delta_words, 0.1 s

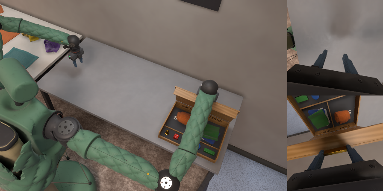R 408 1092 877, 21 89 41, -89 0 46, 70. L -447 1295 1352, 0 100 0, 57 0 82, 50. Base. Camera 2258, 3 78 63, 100 -4 0

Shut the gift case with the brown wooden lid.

R left 11 down 9 near 21 tipaway 2 tipright 1 close 15 L right 0 tipaway 0 B500500500
